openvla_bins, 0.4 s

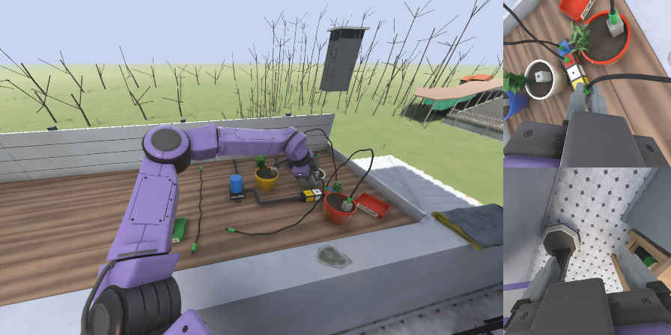R 553 202 9, 0 84 54, 75 36 -56, 94. L 232 47 635, 53 59 61, -37 81 -46, 12. Base. Head 41 33. Camera 549, 0 -84 -54

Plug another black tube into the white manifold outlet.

128 128 128 128 128 128 255 144 127 152 92 101 90 1 128 128 128 128 128
